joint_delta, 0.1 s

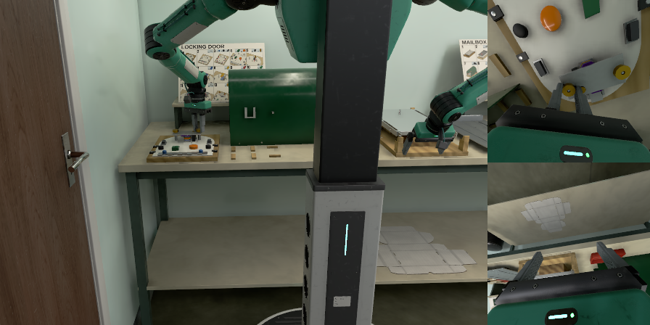R joints -17 75 -70 130 -41 -59 108, 200 -342 94, 59 0 -81, 0 100 0, 110. L joints 56 46 -83 62 77 -63 -13, 638 437 70, 0 -1 -100, 52 85 0, 25. Torso joints 901. Base. Camera -1178 272 532, 95 -1 -32, -2 -100 -1

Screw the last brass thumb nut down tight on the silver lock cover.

L503500496499500499357489 B500500500
